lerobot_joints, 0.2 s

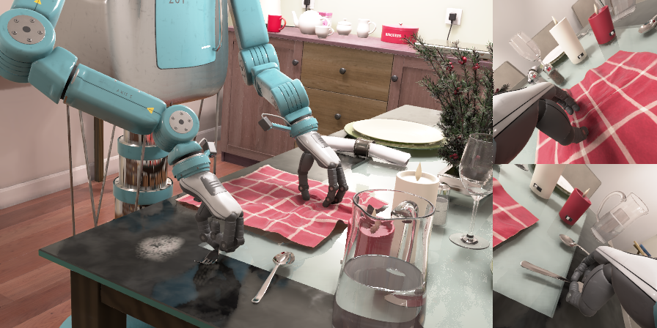R joints 32 49 -65 92 11 -48 72, 465 -297 10, 0 0 -100, 99 -13 0, 0, tips 15 37 107, 19 52 108, 6 44 68. L joints 19 8 -45 85 -9 -61 52, 460 42 15, 1 -10 -99, -100 -1 -1, 37, tips 15 -24 124, 21 -74 125, 4 -77 124. Torso joints 368. Base. Camera 1064 -1104 490, -54 79 -30, 81 58 6
{"right_j1.pos": 32.3, "right_j2.pos": 48.7, "right_j3.pos": -65.1, "right_j4.pos": 91.9, "right_j5.pos": 11.1, "right_j6.pos": -48.4, "right_j7.pos": 71.6, "right_grip.pos": 0, "right_thumb_x.pos": 15.3, "right_thumb_y.pos": 37.1, "right_thumb_z.pos": 106.6, "right_index_x.pos": 19.4, "right_index_y.pos": 51.6, "right_index_z.pos": 108.3, "right_middle_x.pos": 6.2, "right_middle_y.pos": 43.9, "right_middle_z.pos": 68.4, "left_j1.pos": 19.2, "left_j2.pos": 7.6, "left_j3.pos": -44.5, "left_j4.pos": 85.2, "left_j5.pos": -9.0, "left_j6.pos": -60.6, "left_j7.pos": 52.0, "left_grip.pos": 38, "left_thumb_x.pos": 15.2, "left_thumb_y.pos": -24.1, "left_thumb_z.pos": 123.7, "left_index_x.pos": 21.2, "left_index_y.pos": -73.8, "left_index_z.pos": 125.3, "left_middle_x.pos": 4.4, "left_middle_y.pos": -77.5, "left_middle_z.pos": 124.3, "t1.pos": 368.2, "forward.pos": 0.0, "left.pos": 0.0, "turn_left.pos": 0.0}

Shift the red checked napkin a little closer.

{"right_j1.pos": 32.4, "right_j2.pos": 48.7, "right_j3.pos": -65.1, "right_j4.pos": 92.0, "right_j5.pos": 11.2, "right_j6.pos": -48.5, "right_j7.pos": 71.6, "right_grip.pos": 0, "right_thumb_x.pos": 19.3, "right_thumb_y.pos": 40.1, "right_thumb_z.pos": 105.5, "right_index_x.pos": 19.9, "right_index_y.pos": 47.9, "right_index_z.pos": 105.8, "right_middle_x.pos": 6.2, "right_middle_y.pos": 44.0, "right_middle_z.pos": 69.2, "left_j1.pos": 18.9, "left_j2.pos": 7.7, "left_j3.pos": -44.6, "left_j4.pos": 85.0, "left_j5.pos": -8.8, "left_j6.pos": -60.4, "left_j7.pos": 52.1, "left_grip.pos": 14, "left_thumb_x.pos": 16.2, "left_thumb_y.pos": -39.1, "left_thumb_z.pos": 120.7, "left_index_x.pos": 20.3, "left_index_y.pos": -64.3, "left_index_z.pos": 123.4, "left_middle_x.pos": 4.3, "left_middle_y.pos": -71.0, "left_middle_z.pos": 124.1, "t1.pos": 368.0, "forward.pos": 0.0, "left.pos": -0.2, "turn_left.pos": 0.0}
